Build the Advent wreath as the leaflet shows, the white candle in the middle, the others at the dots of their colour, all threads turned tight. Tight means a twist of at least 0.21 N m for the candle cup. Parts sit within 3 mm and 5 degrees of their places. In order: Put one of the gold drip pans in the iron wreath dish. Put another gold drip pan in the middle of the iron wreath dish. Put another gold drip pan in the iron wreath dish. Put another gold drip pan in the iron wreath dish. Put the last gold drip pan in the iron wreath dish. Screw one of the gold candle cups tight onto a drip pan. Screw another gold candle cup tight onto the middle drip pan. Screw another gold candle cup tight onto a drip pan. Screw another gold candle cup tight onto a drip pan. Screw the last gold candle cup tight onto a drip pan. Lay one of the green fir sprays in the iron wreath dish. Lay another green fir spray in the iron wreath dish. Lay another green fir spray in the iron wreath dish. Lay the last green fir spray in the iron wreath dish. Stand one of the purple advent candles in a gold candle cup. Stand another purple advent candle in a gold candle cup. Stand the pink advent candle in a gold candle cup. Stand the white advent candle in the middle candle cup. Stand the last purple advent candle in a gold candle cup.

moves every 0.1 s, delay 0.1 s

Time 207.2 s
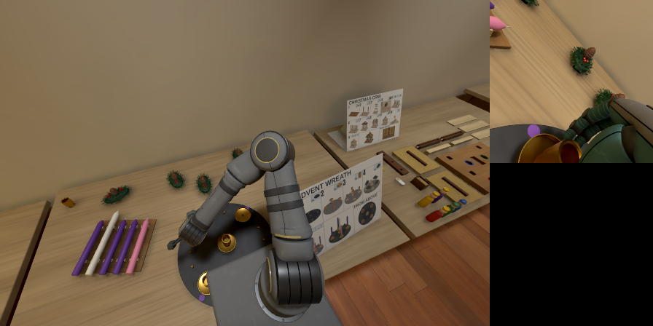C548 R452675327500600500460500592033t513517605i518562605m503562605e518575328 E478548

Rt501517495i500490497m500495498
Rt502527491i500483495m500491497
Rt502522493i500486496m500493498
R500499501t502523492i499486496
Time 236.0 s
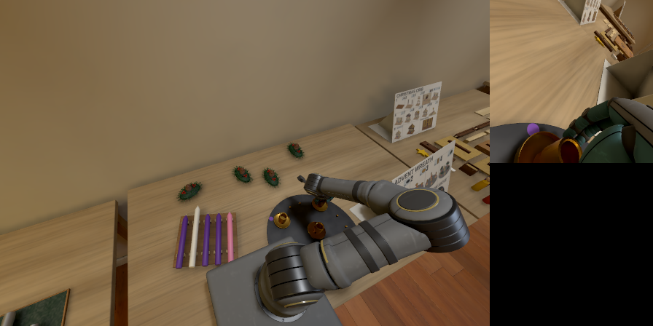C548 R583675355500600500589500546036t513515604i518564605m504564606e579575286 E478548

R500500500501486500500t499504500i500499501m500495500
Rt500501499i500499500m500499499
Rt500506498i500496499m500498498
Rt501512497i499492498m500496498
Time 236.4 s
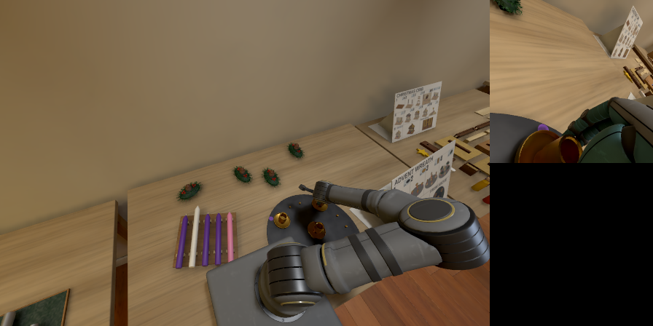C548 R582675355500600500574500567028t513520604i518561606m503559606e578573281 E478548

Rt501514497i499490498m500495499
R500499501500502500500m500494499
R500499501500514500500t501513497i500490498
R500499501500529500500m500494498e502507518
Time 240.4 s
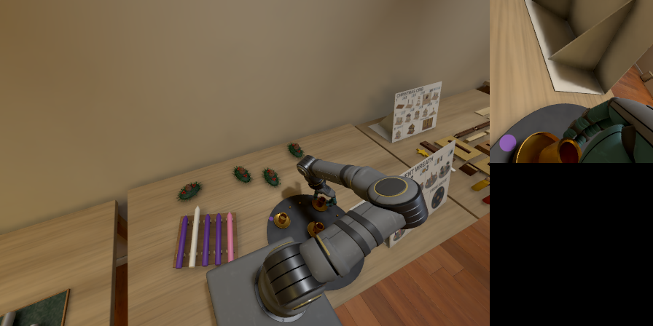C548 R583675355500600500594500467038t512514604i517564605m504564605e579585301 E478548

R498500500500425500500
R498499499500427500500t500503500i500498500m500498500e500477449
R498499499500442500500t500505500i500496500m500496500
R498499499500461500500t500505500
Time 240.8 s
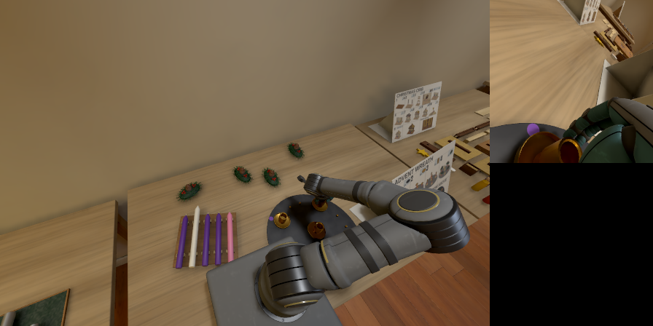C548 R583675355500600500589500546036t513515604i517563605m504564605e579576287 E478548

R499500500500479500500t500505500i500496500m500496500
Rt500504500i500501500m500496500
R500500500t500504500m500498500
Rt500503499i500497500m500499500
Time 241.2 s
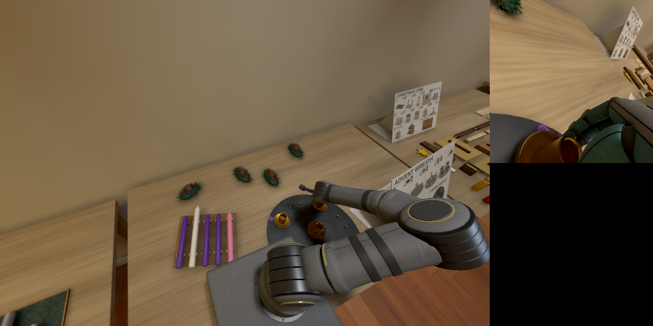C548 R582675355500600500574500567028t513520605i517562605m503559605e579574281 E478548

Rt501509498i500492499m500498499
Rt501512497i500490499m500496499
R500500501500508500500t500509498i500493499m500497499
R500500501500521500500t500510498i500492499m500495499e503507511
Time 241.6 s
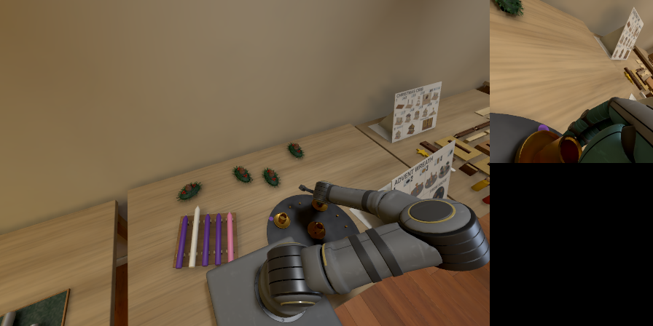C548 R582675355500600500574500567025t513522604i518560605m503559605e579574280 E478548

R500500501500538500500i500492498
R500500501500554500500e503518535
R500500500500566500500t502511497
R500500500499572500500t502513496e500527547
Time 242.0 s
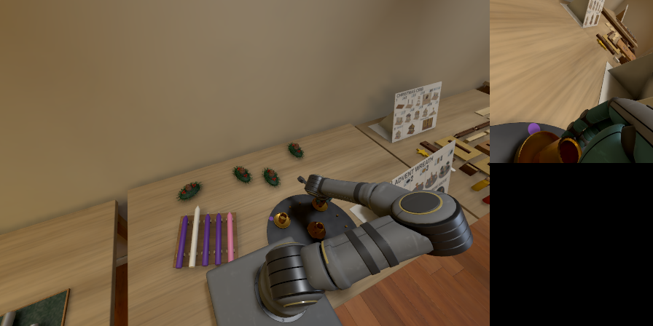C548 R583675355500600501595500531025t512521605i518559605m503558605e579576286 E478548

R499500500499575500500t503515496i499492498
R499500500499575500500t503517495e497532541
R499500499499576500500i499492498
R499500499499576500500
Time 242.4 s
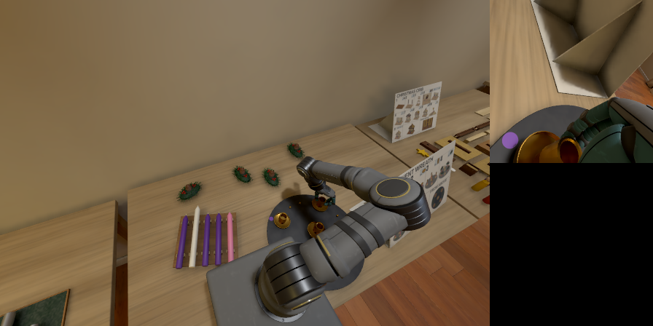C548 R583675355499600501588501453024t512521604i518558605m503557605e579585300 E478548

R499499499499576500500e499532522
R499499500499575500500
R499499499499575500500
R500500499499575500500
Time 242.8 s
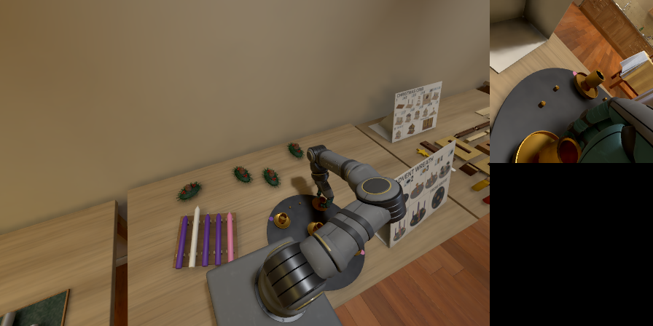C548 R582675355500600501525501403024t513521604i518559605m503557605e578594308 E478548

R500500499499576500500
R500499499499576501500e513516484
R499499499500576501500
R499499499500576501500
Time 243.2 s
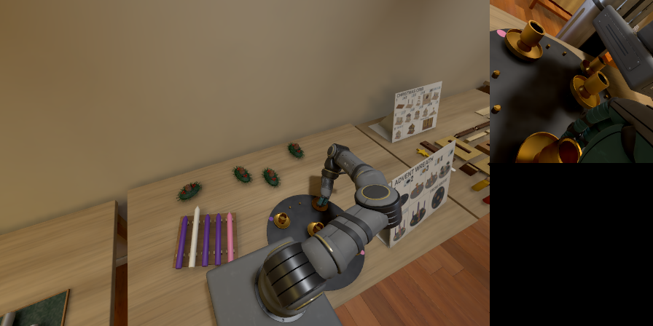C548 R582675355500600500446500416024t513521604i518558605m503557605e580601307 E478548

R499499499500567500500t501508498i499496499m500499499
R499499499500551501500t501500500i500501500m501500500
R499499500500531500500t501499500m500501500
R499499500500514500500t501499500i500502500m500502500
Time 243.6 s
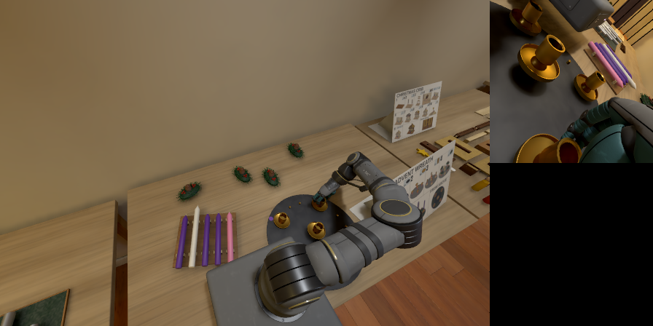C548 R582675355500600500405500469027t512518604i518558605m504557604e585601297 E478548

R500500500501497500500t501500500i500503500m500503500
R500500500501481500500t501499500i500504500m500504500
R500500500501463500500t501496500i500504501m500505501
R500500501500446500500m500505501e487508531
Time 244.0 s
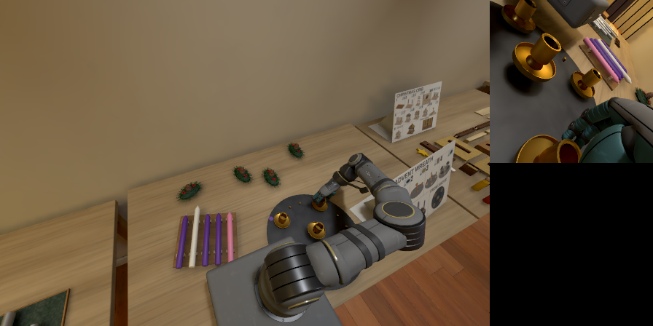C548 R582675355500600500406500465032t513517605i518562605m503560605e586601296 E478548

R499500501500434500500i500502500
R499500501500428500500t500499500m500502500
R500499501500425499500
R500499501500424499500
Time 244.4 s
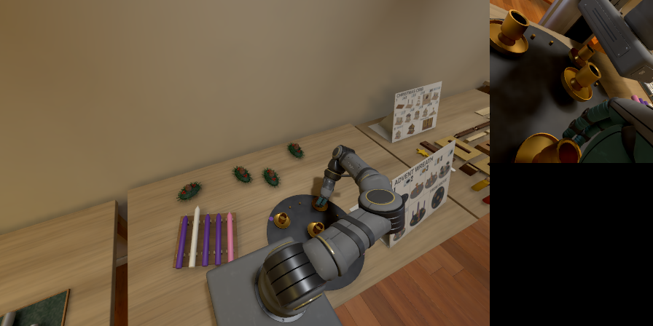C548 R582675355499600501450500413038t513513604i518564605m503564605e582602305 E478548

R500499501499424499500t500501500
R500499500499424499500
R500499500500425499500e498474491
R499499500500425499500
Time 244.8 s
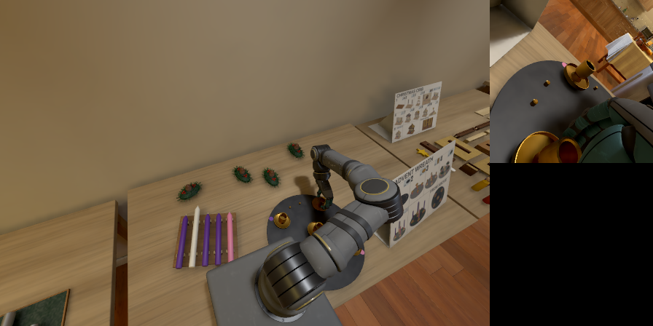C548 R583675355500600500530500405038t513514604i518564605m503565605e579596309 E478548

R499499500500425500500e503471476
R499499500500424500500
R499499500500424500500e504470463
R498500500500424499500
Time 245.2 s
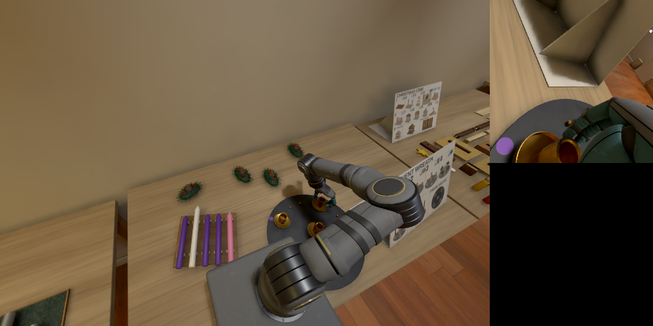C548 R583675355500600501591501458038t513514604i518564605m503565605e579587302 E478548

R498500500500425499500e502473453
R498500500500425500500
R498499499500435500500t500505500i500495500m500495500e500481453
R498499499500452500500
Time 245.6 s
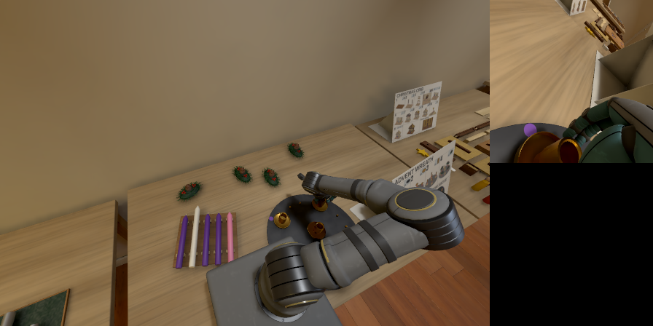C548 R583675355500600500593500537038t513514604i518564605m503565605e580578289 E478548

R499499499500471500500t500505500m500495500
Rt500504500i499500500m500495500
R500500500500494500500t500504500
Rt500503499i500497499m500499499
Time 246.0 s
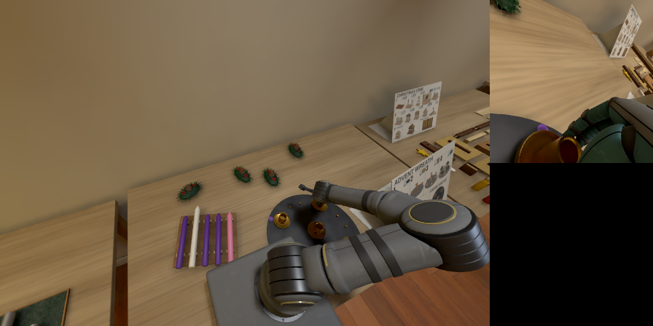C548 R582675355500600500575500566028t513520605i518562605m503559606e579574280 E478548

Rt500508498i500493499m500498499
Rt501513496i500489498m500496498
R499500501500503501500m500495498
R499500501500514501500t501515496i500488497m500494498
R500500501500528500500e502508518
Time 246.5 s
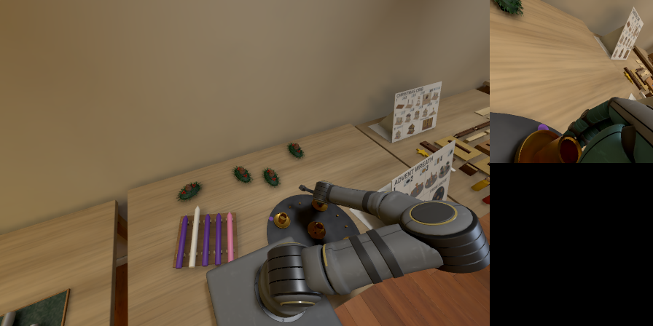C548 R583675355500600500574500567024t513522604i518560605m503558605e579574280 E478548

R500500501500547500500t502518494i499486496m501492498
R500499501500561500500e502520541
R500499501500570500500t503522493i499485496
R499499500499574499500t504525491i499484496m500492498e499529547
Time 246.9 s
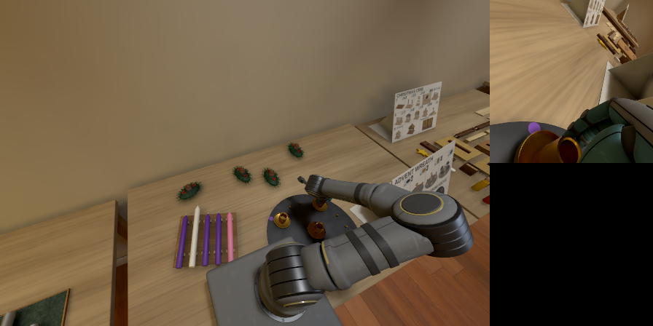C548 R583675355499600501595501532024t512522604i518559605m504557605e580577288 E478548

R499500500499575499500t504526490
R499500500498576499500t504524492i499486496m500494498
R499500500499576500500t504521493i500488496m500495498e497533532
R499499500499576500500t504518495i500490497m500496498
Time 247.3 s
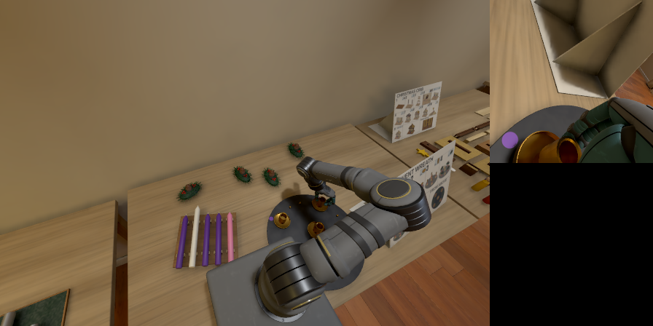C548 R583675355500600501588501453023t512521604i517558605m503556605e579586301 E478548

R499500500499576500500t503515496i500492498m500497499
R499499500499576500500t503513496i499493498m500498499
R500499500499576500500t503512497e504527504
R500499499499576500500
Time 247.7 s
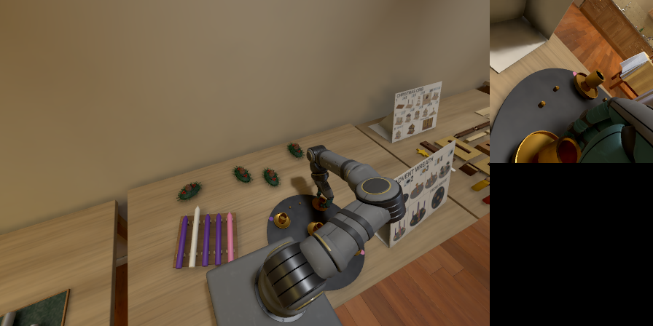C548 R582675355500600501525501403024t513521604i518558605m503557605e579596308 E478548

R500499499500576501500t502517495i499490498m500497499
R500499499500576501500t503522493i499488497m501495499
R500499499500576501500t503524492i499487497
R500499499499573501500t502518495i500491498m500497499
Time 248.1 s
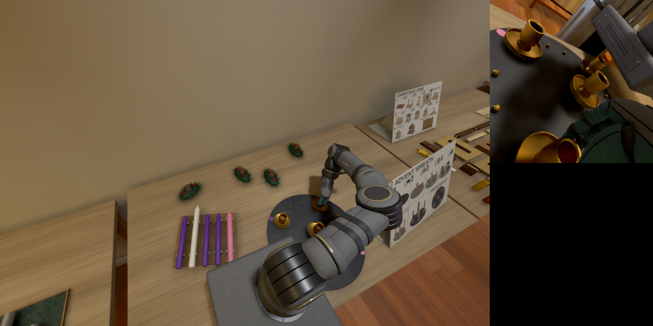C548 R582675355500600501446501416024t513520604i517558605m503556605e581602306 E478548

R500499499499559501500t501506499i500497499m500499499
R499499499500541501500t501499500i500501500m499501500e512499472
Rt501498500i500502500m500501500
R499499500500506500500i500502500m500502500
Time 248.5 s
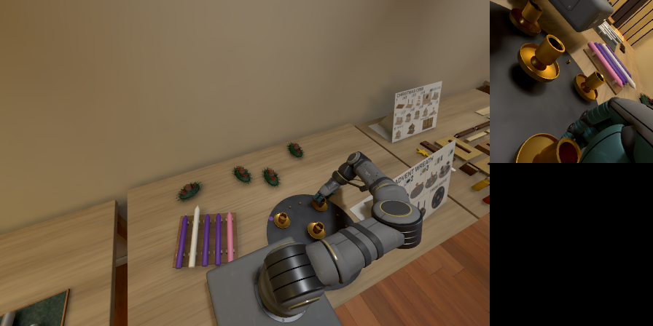C548 R582675355500600500405500469026t511519604i518558605m503557605e586601296 E478548

R500500500500488500500t502499500i500503500m500503500
R500500500500472500500t502496500i500505500m500506500
R500500500501454500500m500506500
R499500501500440499500
